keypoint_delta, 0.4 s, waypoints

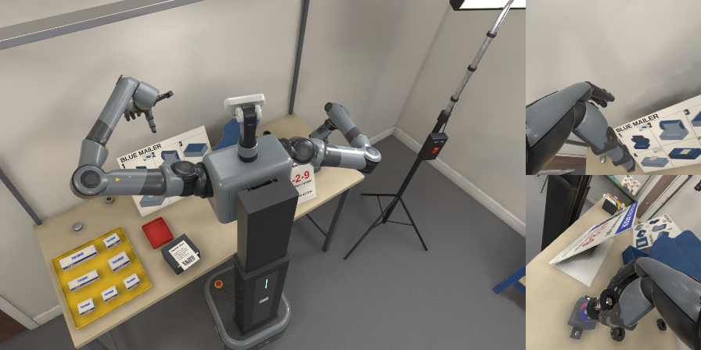R 336 1283 1254, 0 100 0, -92 0 -40, 36, tips 17 15 124, 25 68 125, 6 66 125, -14 43 56. L -411 956 1052, 0 100 -1, 73 -1 -69, 96, tips 17 13 122, 29 -106 123, 6 -107 125, -18 -107 121. Base. Camera 2290, 4 76 64, 100 -5 0

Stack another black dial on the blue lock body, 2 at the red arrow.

R500505500487500494513500506t501520497i499492498m500489496r500499501 L500500500
